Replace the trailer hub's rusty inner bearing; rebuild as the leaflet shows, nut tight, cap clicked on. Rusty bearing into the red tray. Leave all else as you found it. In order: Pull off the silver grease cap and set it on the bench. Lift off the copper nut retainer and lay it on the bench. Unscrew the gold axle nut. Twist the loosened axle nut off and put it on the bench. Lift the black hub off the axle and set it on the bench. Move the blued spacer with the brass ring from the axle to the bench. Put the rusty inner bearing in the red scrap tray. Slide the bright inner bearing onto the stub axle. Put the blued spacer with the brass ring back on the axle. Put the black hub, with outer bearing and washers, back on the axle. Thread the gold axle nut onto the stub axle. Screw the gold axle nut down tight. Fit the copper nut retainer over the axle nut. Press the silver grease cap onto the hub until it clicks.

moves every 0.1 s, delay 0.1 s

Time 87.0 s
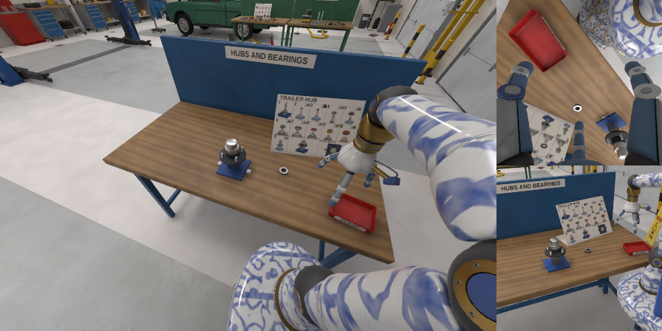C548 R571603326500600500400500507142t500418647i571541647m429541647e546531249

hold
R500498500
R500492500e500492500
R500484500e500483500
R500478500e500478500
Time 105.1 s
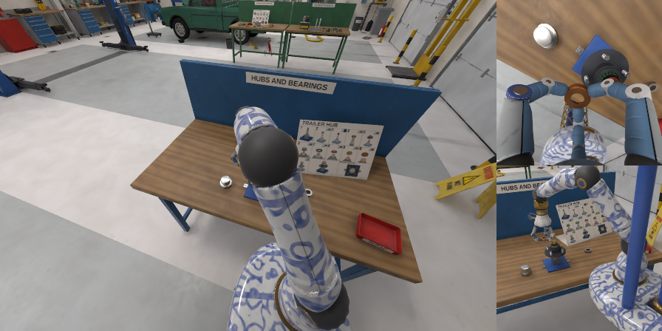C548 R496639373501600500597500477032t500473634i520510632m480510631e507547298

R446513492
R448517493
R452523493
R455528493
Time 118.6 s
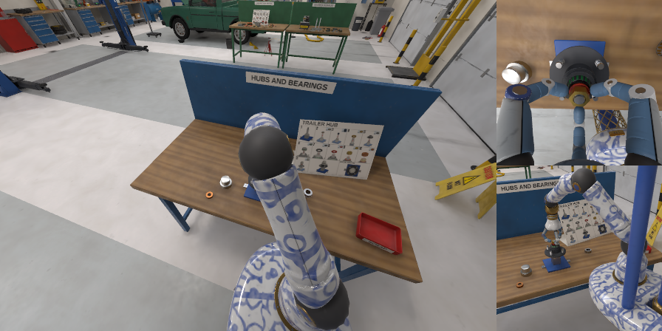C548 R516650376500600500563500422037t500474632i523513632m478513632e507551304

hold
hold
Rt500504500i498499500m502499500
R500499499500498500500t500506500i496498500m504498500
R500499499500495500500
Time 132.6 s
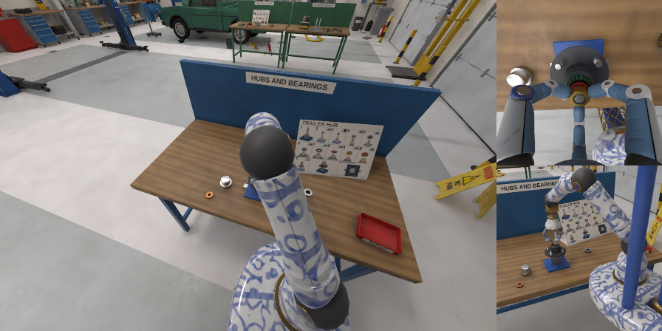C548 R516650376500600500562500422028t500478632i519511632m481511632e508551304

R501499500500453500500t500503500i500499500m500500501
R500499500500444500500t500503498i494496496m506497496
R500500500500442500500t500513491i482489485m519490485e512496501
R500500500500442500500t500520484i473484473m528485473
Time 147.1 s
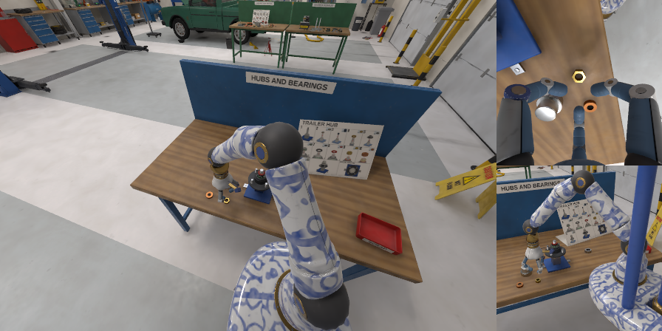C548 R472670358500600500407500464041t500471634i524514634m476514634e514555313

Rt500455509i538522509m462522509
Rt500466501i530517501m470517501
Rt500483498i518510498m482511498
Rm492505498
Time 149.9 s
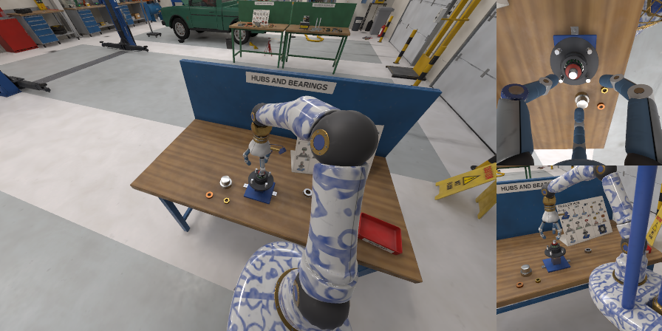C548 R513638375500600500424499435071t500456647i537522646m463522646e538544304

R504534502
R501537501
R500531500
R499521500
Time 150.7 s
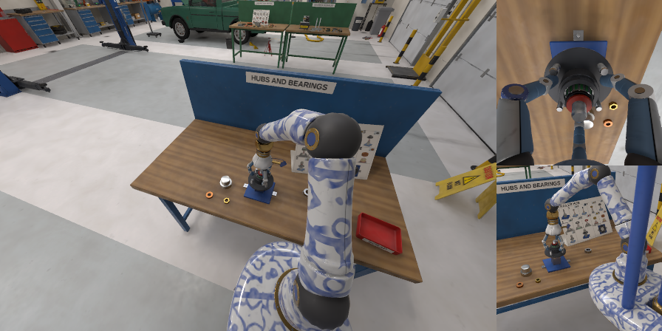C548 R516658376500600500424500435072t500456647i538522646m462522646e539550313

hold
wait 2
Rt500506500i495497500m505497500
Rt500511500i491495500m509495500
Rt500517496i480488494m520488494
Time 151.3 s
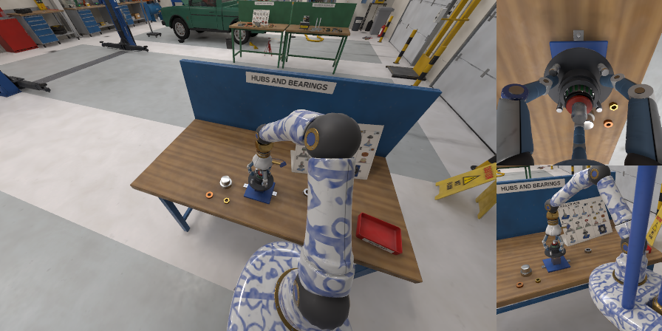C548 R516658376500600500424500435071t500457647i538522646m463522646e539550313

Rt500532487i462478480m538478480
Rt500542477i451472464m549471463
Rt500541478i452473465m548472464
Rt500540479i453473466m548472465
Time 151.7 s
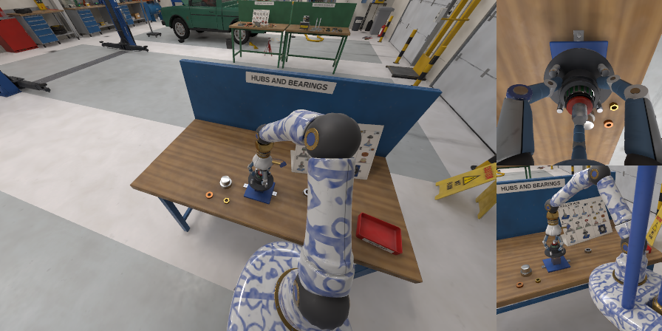C548 R516659376500600500424500435058t500464646i532519646m467519646e539550313

R499497500
R499493500
R499486500
R499478500
R500470500
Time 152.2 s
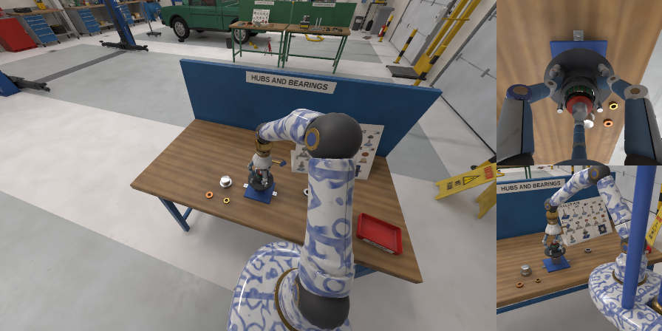C548 R516656376500600499424500435058t500464646i532519646m467519646e539550312

R500462499
R500462499
R500465499
R500468500
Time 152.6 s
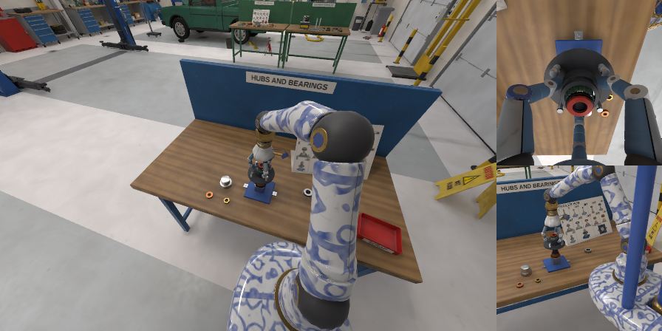C548 R516644376500600500424500435058t500464646i532519646m467519646e540546307

R500468500
R500468499
R502470498
R506474497
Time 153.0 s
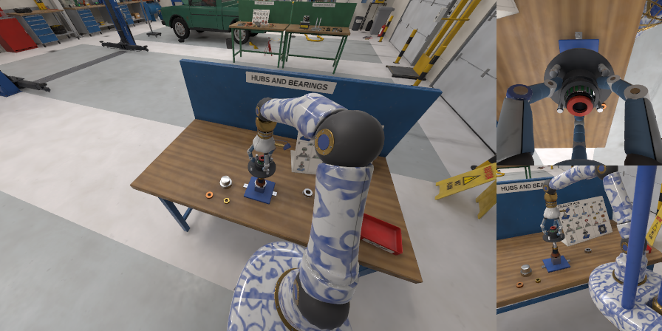C548 R516632376500600500424500435058t500464646i532519646m467519646e540543303

R514479494
R525485488
R534490484500501500500
R539494482500502500500
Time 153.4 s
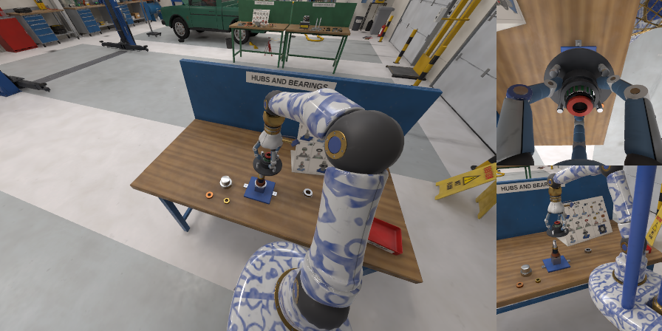C548 R524626372500600500424500435058t500464646i532519646m467519646e541540298

R539497481500502499500
R540498481500502499500
R540498481500503500500
R540499481500503500500
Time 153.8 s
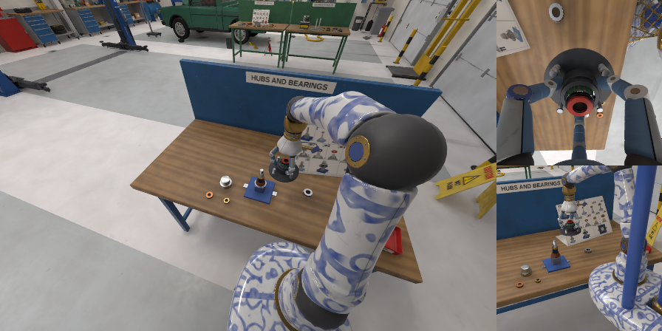C548 R538627366500600500422500437058t500464646i532519646m467519646e545536289

R540501481499503500500
R540502482499502499500
R540503482500502499500
R539505482500503500500
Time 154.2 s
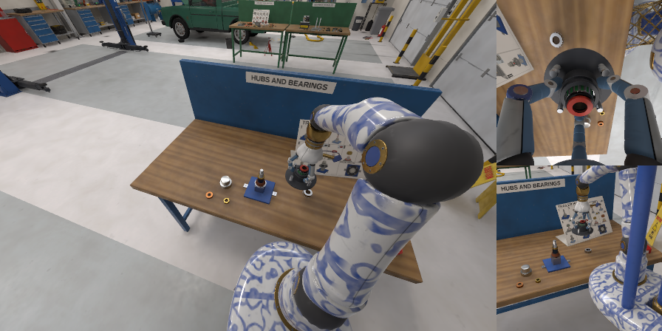C548 R556630358500600500420500441058t500464646i532519646m467519646e547535283

R538508482500503500500
R538510482500503499500
R536513483500503499500
R535516483
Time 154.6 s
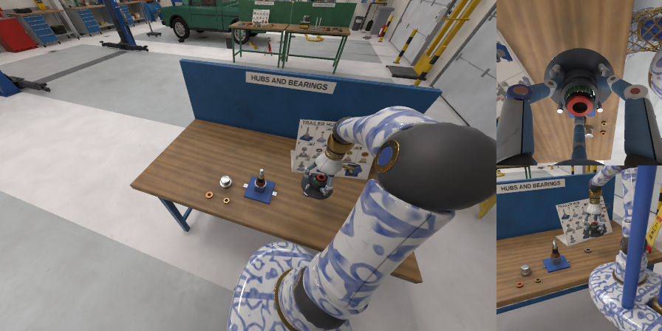C548 R574636350500600500417500445058t500464646i532519646m468519646e550534281

R533519484500502500500
R531522486500503499500
R527527487500503499500
R523530489500503500500
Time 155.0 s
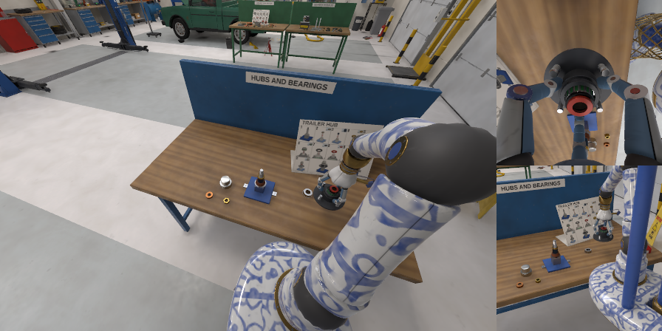C548 R588647344500600500415500447058t500464646i532519646m468519646e556536284

R519533491500503500500
R514535493
R508535495500501499500
R504533497e512515521
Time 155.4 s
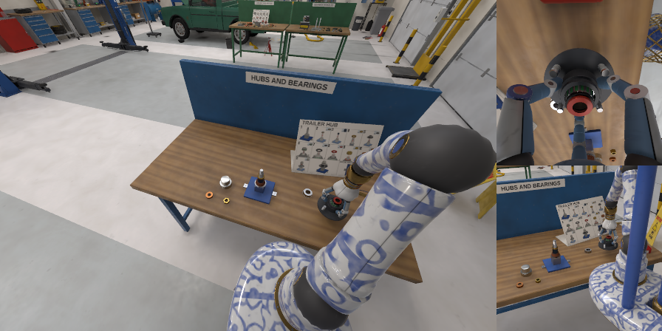C548 R595664340499600500413499450058t500464646i532519646m468519646e565541291

R502525499
R500516499
R499508499
R499502499
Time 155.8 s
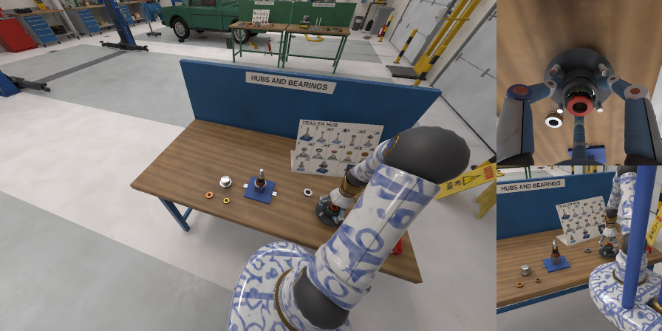C548 R596676339500600500413500451058t500464646i532519646m467519646e570547299

R499498500
hold
hold
R500495500
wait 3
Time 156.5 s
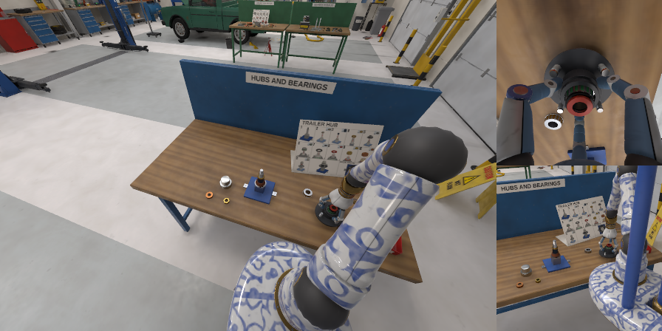C548 R597677339500600500413500450058t500464646i532519646m468519646e571548299

R499501500t500526490i467481484m533481484
R499501500500499500500t500505499i494496499m506496499
Rt500499500i500500501m499500500
R499501500500499500500t500499500i501501500m499501500
Rt500499500i501501500m499501500
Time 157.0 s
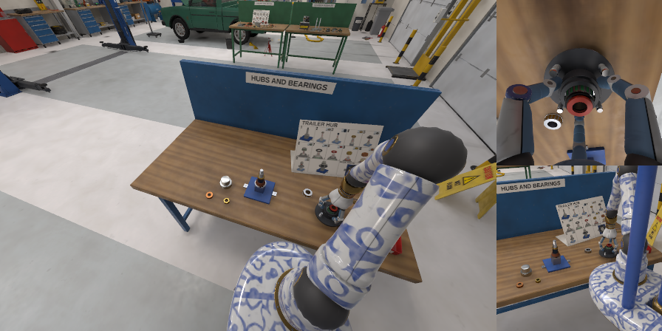C548 R597677340500600500414500450061t500463646i534519646m466520646e571548300

R499499499500498500500t500498500i501501500m499501500
R500491499t500496500i503502500m497502500
R500481500t500495500i503502500m497502500
R500468500
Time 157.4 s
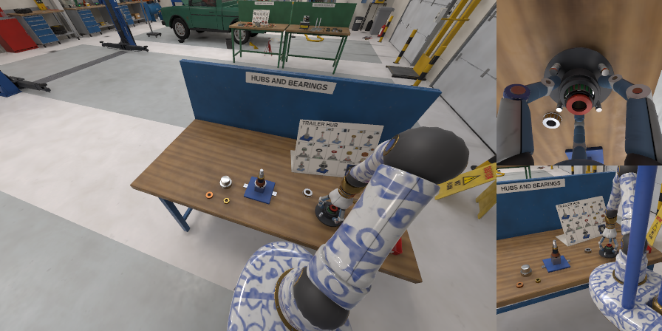C548 R596676340500600500415500448066t500459646i535521646m465521646e571548299

R498458500
R491453503
R482453508500501500500
R472458513
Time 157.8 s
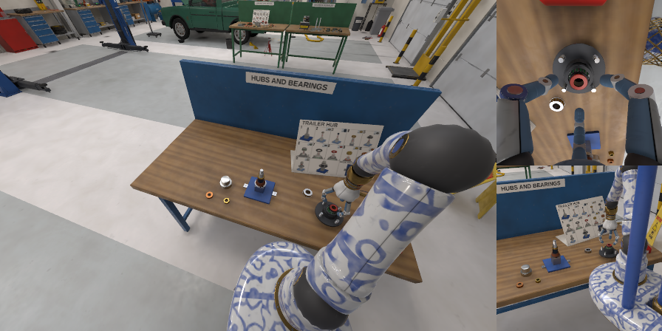C548 R595660340500600500415500448072t500456646i538522646m463522646e564541290

R464465517t500500501m499500501
R458473519
R455479520
R454484521
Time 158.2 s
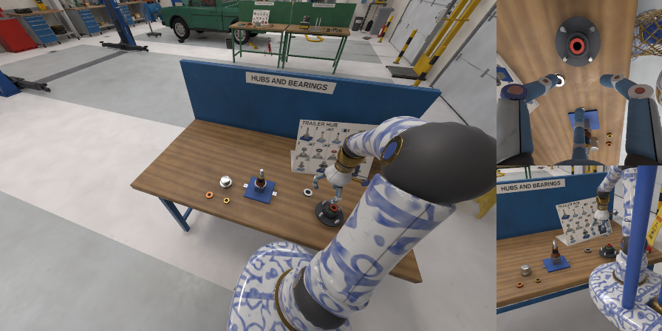C548 R583646346501600501414501449072t500455646i538522646m462522646e554536284

R453488521500501501500
R452491522
R452492522
R451494522
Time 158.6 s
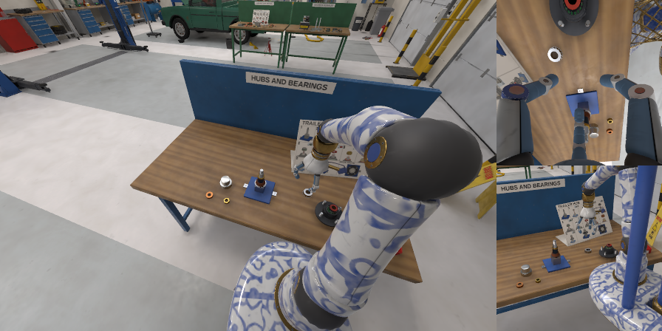C548 R561639356501600500413501450073t500456647i538522646m462522647e549536286

R451496522500501500500
R451498522
R452499522
R451500521
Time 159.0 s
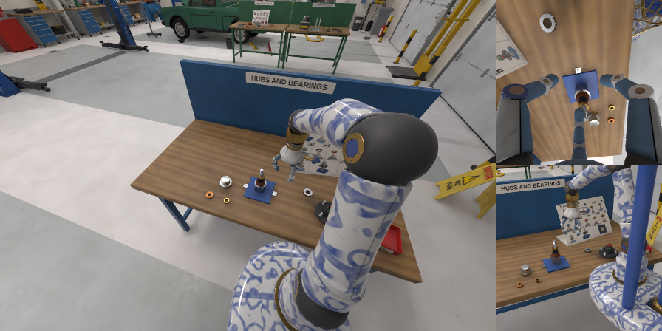C548 R542637364501600500413501451073t500456647i538522646m462522647e545538293

R453503521
R461510517
R470517513
R484524508
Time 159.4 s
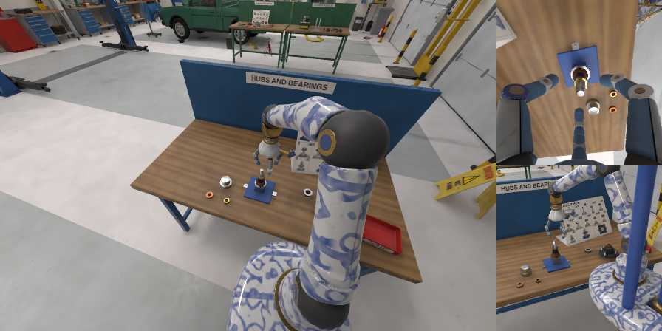C548 R520639374501600499413501451073t500456647i538522646m462522647e540543303

R494531503
R499537500
R500539499
R501531500
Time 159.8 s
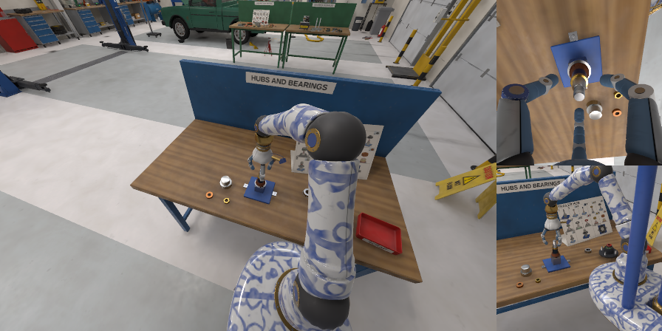C548 R516652376501600500413500451073t500456647i538522646m462522647e538548310

R501521500
R501511500
R500505500
R500502499
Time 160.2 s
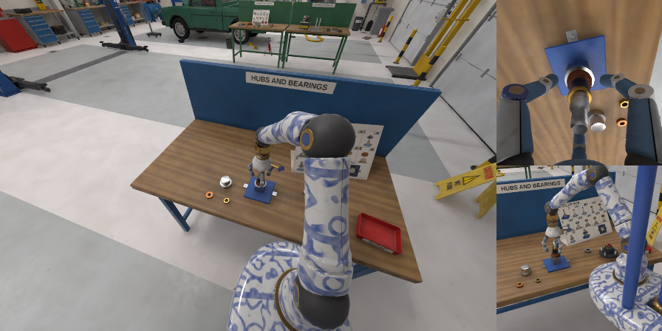C548 R516662376501600500413500450073t500456647i538522646m462522647e538551314

R500501499
hold
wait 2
Rt500506500i495497501m505497500
Rt500512500i491494501m510494500
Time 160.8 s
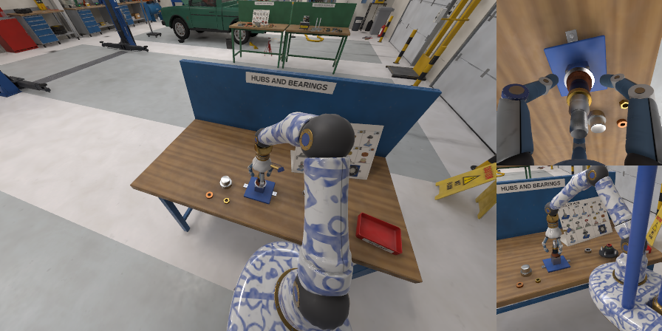C548 R516663376501600500413501451072t500456647i538522646m462522647e537551314

Rt500513499i490494500m511494499
Rt500513500i489494500m511494500
Rt500513500i489494500m511494500
Rt500511500i489494500m510494500
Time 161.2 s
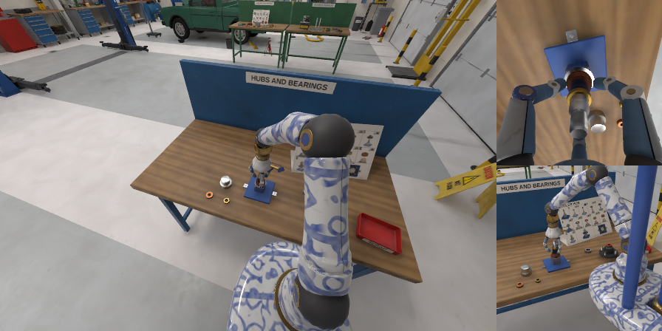C548 R516663376501600500413501451045t500471647i527516647m473516647e537551314

Rt500510496i486492494m514492494
Rt500501500i498499500m502499500
R500500500t500504499i495497498m504498499
Rt500515494i483490492m515491493
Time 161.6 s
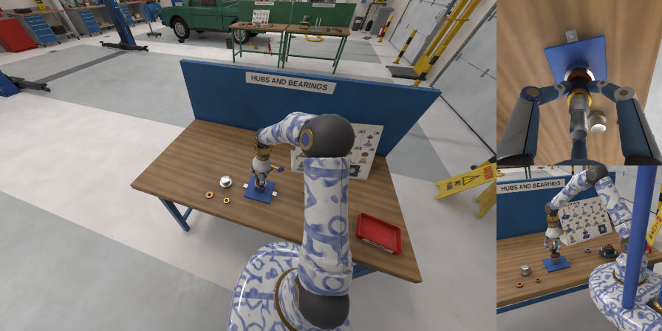C548 R516663376501600500413501451030t500477646i520512646m480511646e537551314

Rt500525487i471483481m528484482
Rt500525487i470483480m529483481
R500499500t500521489i474485483m525485484
R500498499t500519491i476486486m522487487
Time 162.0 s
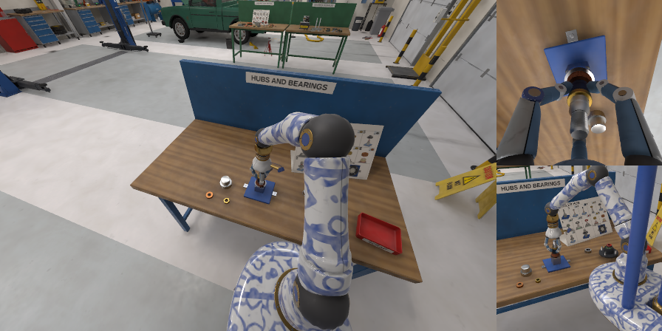C548 R516663376501600500413501451026t500480646i518511646m482511646e537551314

R500493499t500517492i478487487m521488488
R500485499i479487488m520488489
R500473500t500516493i480488489m519489490
R500462500i481488489m518489490
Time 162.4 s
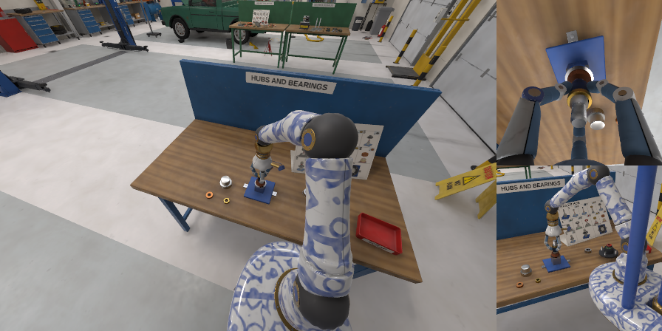C548 R516660376501600500413501451026t500480646i518511646m482511646e538550313

R500455500t500517492i479487488m521488488
R500454500t500519490i477486486m522487486
R503461498t500521489i475485484m524486485
R509471496t500520490i476486485m523486486
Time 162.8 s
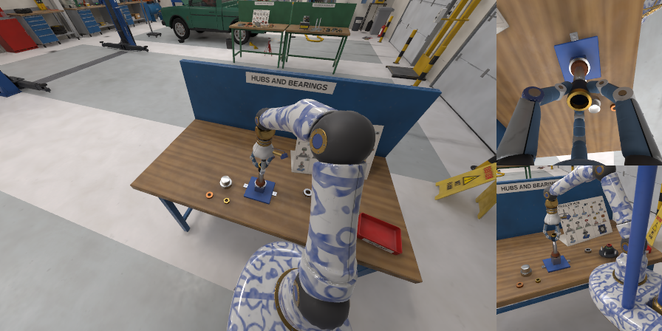C548 R516640376501600501413501451026t500480646i518511646m482511646e538545305

R519483492t500520490i475485485
R532494487i475485484m524486485
R542504482
R547512480
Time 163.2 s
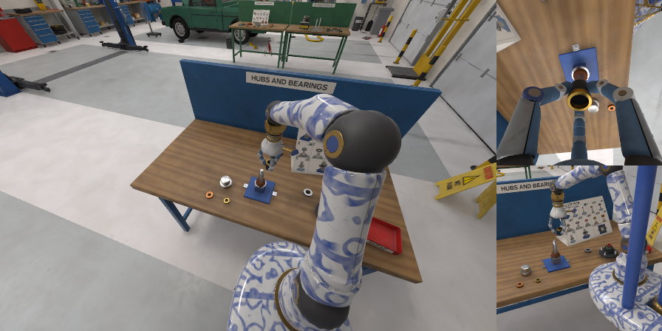C548 R526634371500600501413501451026t500480646i518511646m482511646e541541299

R546521480
R542529482
R537537484
R530544486e509507512
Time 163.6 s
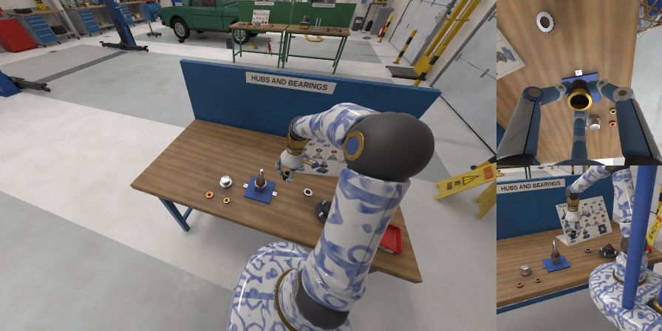C548 R545645363500600500413500451026t500480646i518511646m482511646e547538294

R523549490500500500500e509511520
R516551493
R511552495
R506551497
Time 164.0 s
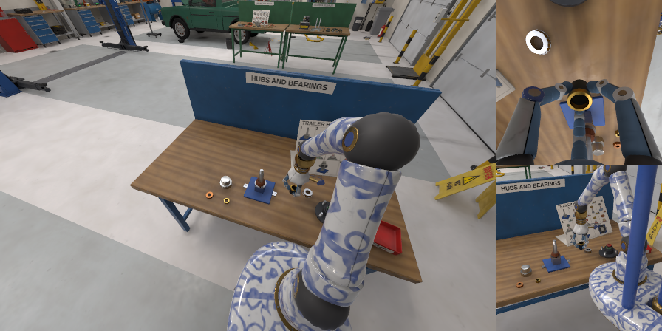C548 R554666359500600500413499450026t500480646i518511646m482511646e551543302

R502544499
R500532500
R500519499
R500510499
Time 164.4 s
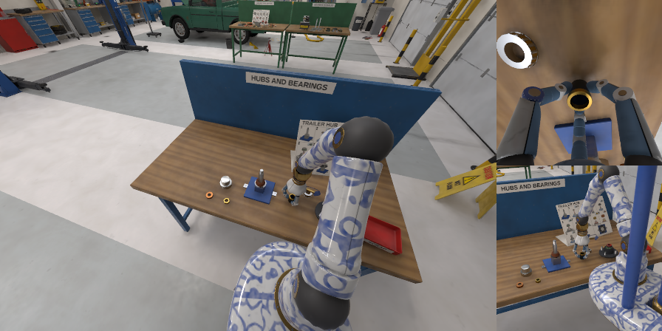C548 R555683358500600500413500450026t500480646i518511646m482511646e554552313

R500504500
hold
hold
R500500500t500521489i475484484m524485485
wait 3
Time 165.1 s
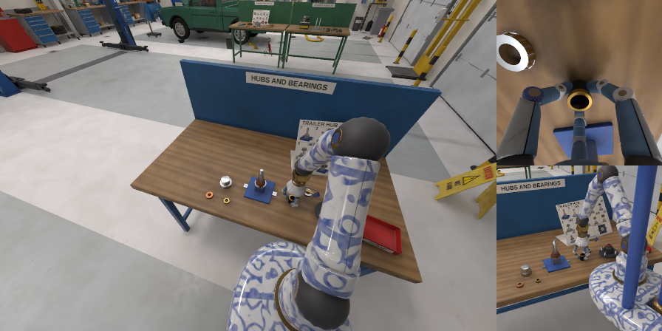C548 R555684358500600500413500450026t500480646i519510646m482511646e554553314

R500500500
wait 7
Rt500517492i479487488m519487489
R500501500500499500500t500507497i492495496m508495496
Rt500499500i501500500m500501500
R500501500500499500500t500499500i501500500m499501500
R500501500500498500500t500498500i501501500m499501500
R500499500t500498500i501501500m498501500
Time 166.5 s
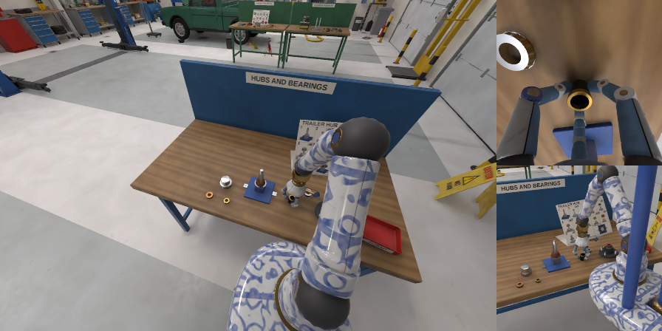C548 R555684359500600500414500450029t500478646i520512646m481512646e554553314

R500491500t500495500i504502500m496502500
R500480500t500489500i510506500m490505500
R499466500t500486500i512507500m488506500
R498455501i509505500
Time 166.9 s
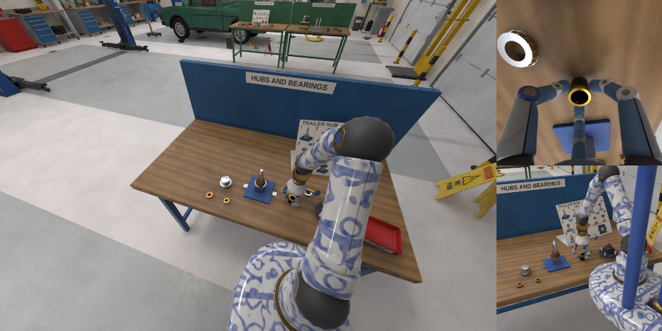C548 R555681358500600500414500448039t500473646i524514646m477514646e554551312

R495449502
R491446504499501500500
R483448507
R476452511
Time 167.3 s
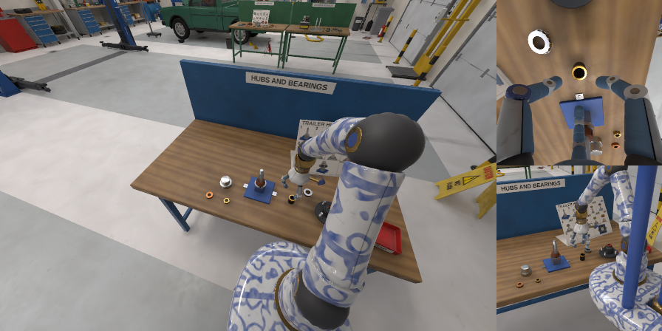C548 R554663359500600501414501449059t500462646i532519646m468518646e551542299

R468458515
R461466518500501501500
R455475520
R451483521
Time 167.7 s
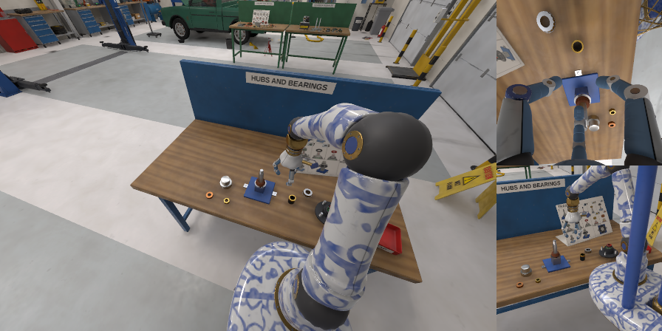C548 R543643364501600500414501449060t500462646i533519646m467519646e546539295

R453492521
R458500519500501500500
R470513513
R482524508
